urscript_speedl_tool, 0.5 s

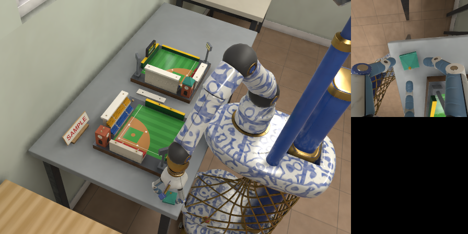R 107 1061 580, 0 100 1, -55 -1 84, 67, tips 0 -41 144, 36 21 144, -36 21 144. Base. Camera 1934, 9 74 66, 99 -12 0

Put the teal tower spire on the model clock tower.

speedl(in_tool([-0.001, -0.003, 0.060, 0.01, 0.02, 0.01]), a=5)
rq_move(134)
set_thumb([0.000, 0.000, 0.000])
set_index([0.000, 0.000, 0.000])
set_middle([0.000, 0.000, 0.000])
set_base([0.000, 0.000, 0.000])
